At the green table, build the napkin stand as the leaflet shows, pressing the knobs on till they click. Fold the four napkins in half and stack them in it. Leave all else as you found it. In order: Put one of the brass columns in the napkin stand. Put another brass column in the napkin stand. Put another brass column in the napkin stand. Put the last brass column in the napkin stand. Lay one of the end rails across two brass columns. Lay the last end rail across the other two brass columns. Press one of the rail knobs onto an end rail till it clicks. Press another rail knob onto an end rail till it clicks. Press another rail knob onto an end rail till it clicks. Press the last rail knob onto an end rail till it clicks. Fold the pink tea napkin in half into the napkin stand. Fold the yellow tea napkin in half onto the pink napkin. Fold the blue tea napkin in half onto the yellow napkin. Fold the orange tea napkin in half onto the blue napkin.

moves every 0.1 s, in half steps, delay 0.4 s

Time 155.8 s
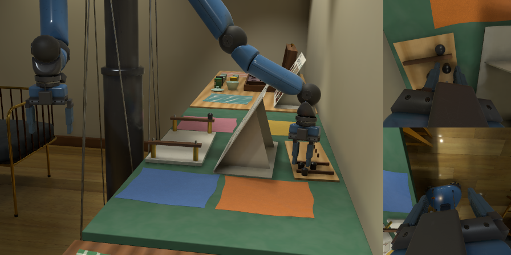C515 R406584568500600500400500495094e390537645 L597623617494599487410500545034e541523656

hold
hold
hold
L500500500502500499466
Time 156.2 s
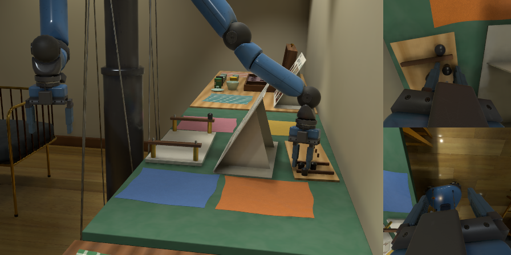C515 R406584568500600500400500495094e390537645 L597625617494599487410500544034e543521655

hold
hold
hold
hold
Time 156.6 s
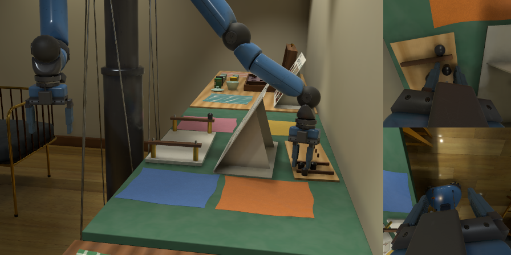C515 R406584568500600500400500495094e390537645 L597625617494599488410500544034e543521655

hold
hold
hold
L500494500
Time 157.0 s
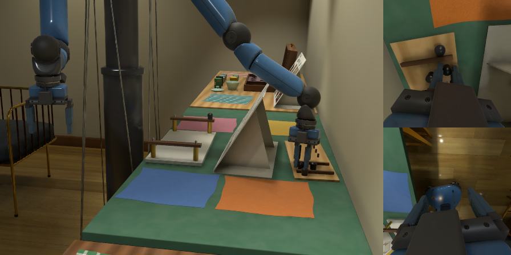C515 R406584568500600500400500495094e390537645 L597625617494599488410500544021e543521655

L500486500
L500476500
L499466503
L499452503
L498442501
L495444498497496499500
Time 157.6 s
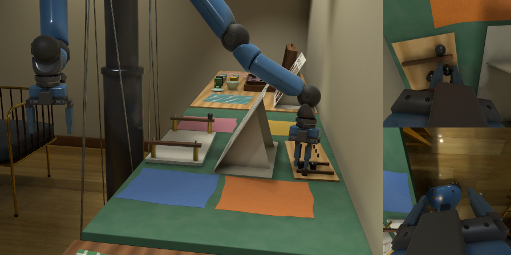C515 R406584568500600500400500495094e390537645 L597623616494599488410500544021e540524657

L490446498497490497500
L485434495496486495500
L481418495493484494500
L478412494493482494500
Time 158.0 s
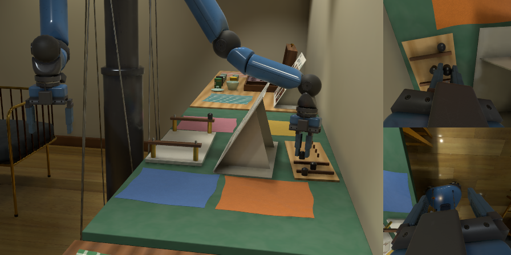C515 R406584568500600500400500495094e390537645 L597612617495599488410501544021e532530661

L476410495493480494500
L476410495492480492500
L476412495492480492500
L476414495495480493500
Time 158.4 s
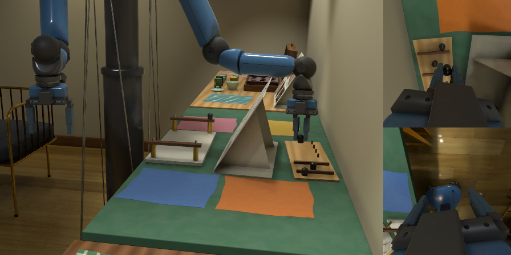C515 R406584568500600500400500495094e390537645 L594596616501599483406506534021e523536665

L472414495495480493500
L465414495492480492500
L461420499492480492500
L451428501495478493500
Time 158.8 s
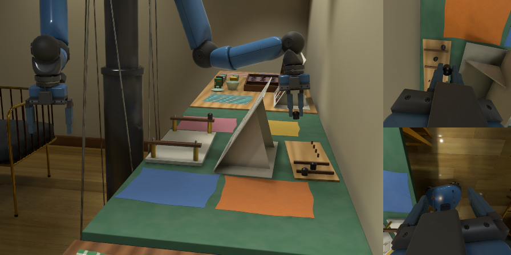C515 R406584568500600500400500495094e390537645 L588576615510597479403514518021e516538668

L438438502496476495500
L426460505496476495500
L417482509497476497500
L413504511499478498500
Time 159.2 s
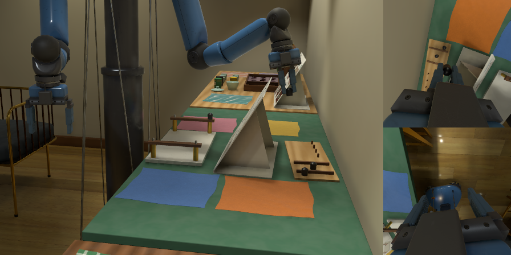C515 R406584568500600500400500495094e390537645 L582560615518596477402520504021e512540669

L414522512503478501500
L419538513502480504500
L425548512502482506500
L429554512503482507500
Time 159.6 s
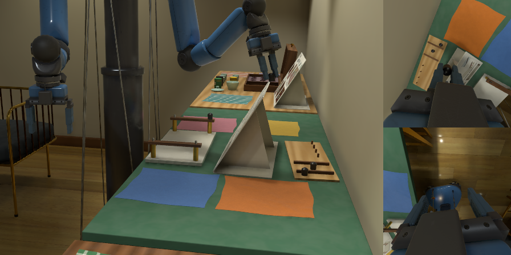C515 R406584568500600500400500495094e390537645 L563550616527594478404524483021e499543675

L430560514504484509500
L431562516504484509500
L431564516502484510500
L434564519500484511500
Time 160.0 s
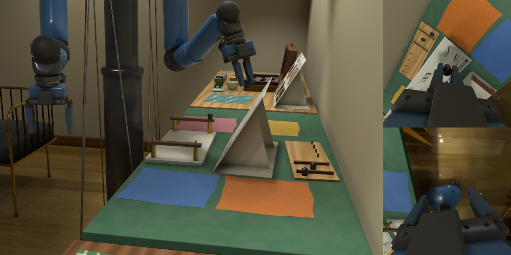C515 R406584568500600500400500495094e390537645 L545559619527595485407522469021e489543686

L437566520500486511500
L439566521499486513500
L441568525496486517500
L447562524495488515500
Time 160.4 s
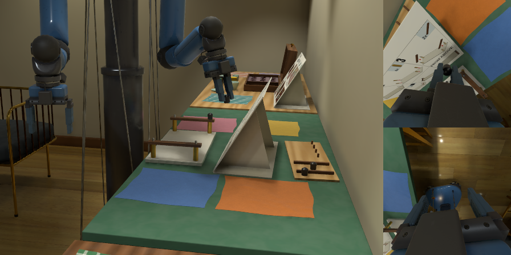C515 R406584568500600500400500495094e390537645 L530573623523597490411516458021e484542698

L455556521495490513500
L464544517496492510500
L475530513497494508500
L488514507
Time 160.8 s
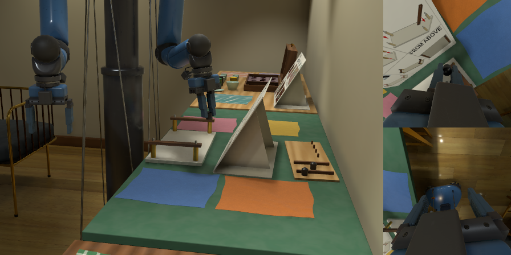C515 R406584568500600500400500495094e390537645 L517588628513599491415507448021e481539709

hold
hold
hold
hold
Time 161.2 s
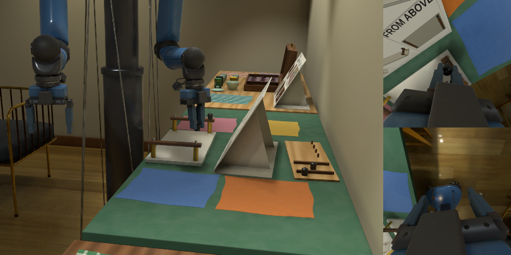C515 R406584568500600500400500495094e390537645 L510597631507599489418500443021e480538714

hold
L499500498
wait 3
L500508500
L501516502
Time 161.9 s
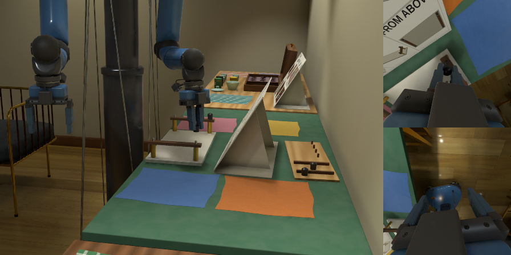C515 R406584568500600500400500495094e390537645 L510597631507599489418500443021e480538713

L501518502
L499518503502500499500
L498520501
L500518500
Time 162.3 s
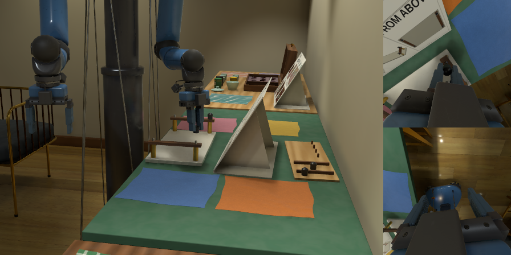C515 R406584568500600500400500495094e390537645 L510599631507599489418500443021e480538713

L501510502
hold
L500500500
hold
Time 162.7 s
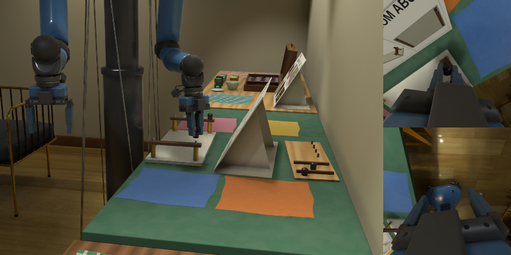C515 R406584568500600500400500495094e390537645 L510604631507599490418500443021e481538713

hold
L500502500
L500506500
L500508500
L500506500
L500506500
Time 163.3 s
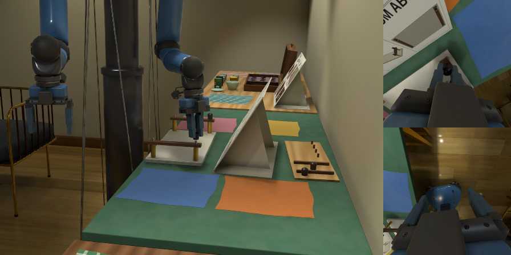C515 R406584568500600500400500495094e390537645 L510604631508599490418500443021e481538713

L500506500
L500506500
L500506500
L500508500
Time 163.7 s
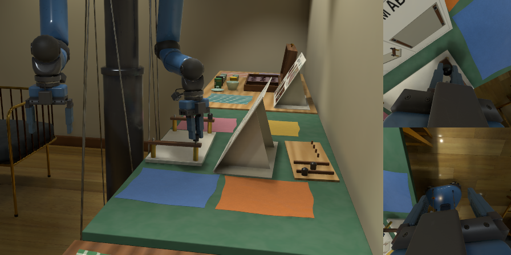C515 R406584568500600500400500495094e390537645 L510606631507599490418500443021e481538713

L500508500
L500506500
L500500500
hold
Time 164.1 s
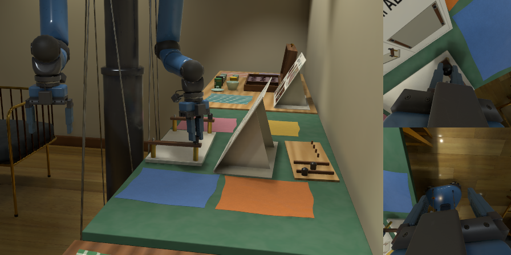C515 R406584568500600500400500495094e390537645 L510607631508599490418500443021e481538713

hold
hold
hold
hold
